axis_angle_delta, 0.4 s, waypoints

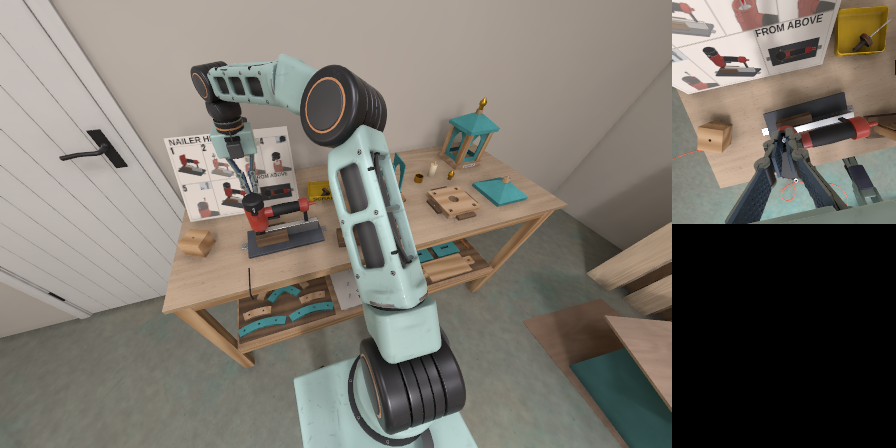R 593 195 203, 0 0 -100, 0 -100 0, 7. Base. Camera -3 111 619, 66 -20 -72, -30 -96 0

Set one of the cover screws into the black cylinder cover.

position: 0.0 0.2 0.0; rotation: -0.25 -0.65 0.71 0.1; gripper: 0.0
base: 0.0 0.0 0.0
